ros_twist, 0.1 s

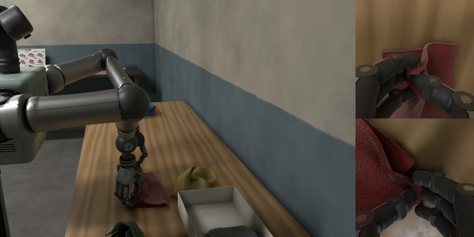R 409 -15 17, 1 2 -100, -79 -61 -2, 2, tips 0 -6 141, 23 7 144, 0 14 146, -23 6 144. L 451 190 73, 8 1 -100, 100 1 8, 2, tips 0 6 143, 23 -3 144, 0 -14 148, -23 -3 145. Base. Camera 377 -1132 674, 18 94 -29, 98 -19 0

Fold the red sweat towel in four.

right_twist: {linear: {x: 0.029, y: 0.001, z: 0.039}, angular: {x: 0.00, y: 0.00, z: 0.00}}
right_gripper: {position: 0.000}
right_thumb: {thumb_x: 0.000, thumb_y: 0.000, thumb_z: 0.000}
right_index: {index_x: 0.000, index_y: 0.000, index_z: 0.000}
right_middle: {middle_x: 0.000, middle_y: 0.000, middle_z: 0.000}
right_ring: {ring_x: 0.000, ring_y: 0.000, ring_z: 0.000}
left_twist: {linear: {x: 0.015, y: 0.000, z: 0.009}, angular: {x: -0.06, y: 0.07, z: 0.00}}
left_gripper: {position: 0.000}
left_thumb: {thumb_x: 0.000, thumb_y: 0.000, thumb_z: 0.000}
left_index: {index_x: 0.000, index_y: 0.000, index_z: 0.000}
left_middle: {middle_x: 0.000, middle_y: 0.000, middle_z: 0.000}
left_ring: {ring_x: 0.000, ring_y: 0.000, ring_z: 0.000}
cmd_vel: {linear: {x: 0.000, y: 0.000}, angular: {z: 0.00}}
